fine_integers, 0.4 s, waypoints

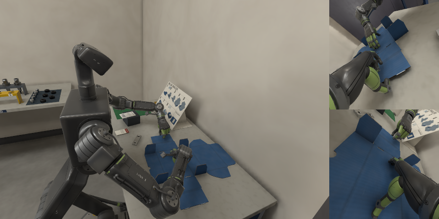R 436 -19 797, 1 2 -100, 18 98 2, 96, tips 15 -37 106, 21 130 107, 4 130 108, -13 130 105, -31 124 84. L 442 248 813, 0 -21 -98, 0 98 -21, 31, tips 16 -14 108, 16 -78 107, 6 -43 74, -10 -40 66, -22 -39 60. Base. Camera 96 -727 1569, 30 84 -45, 95 -31 5
43628,-1875,79738,2809,31182,303,9600,1525,-3656,10587,2118,12991,10735,428,12998,10809,-1284,13047,10463,-3059,12421,8445,44217,24847,81347,32,-31182,3384,3124,1636,-1407,10791,1621,-7756,10727,601,-4306,7422,-988,-4018,6643,-2160,-3918,5992,0,0,0

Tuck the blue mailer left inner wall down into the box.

43251,-2355,78132,2902,31413,-538,9600,1495,-3525,10702,2120,12983,10742,298,12516,11306,-1280,13061,10454,-3086,12507,8314,44377,23741,83847,-22,-30634,6825,2631,1525,-1910,10589,1567,-7781,10749,535,-4369,7447,-933,-4032,6622,-2097,-3910,5945,-12,-15,-10
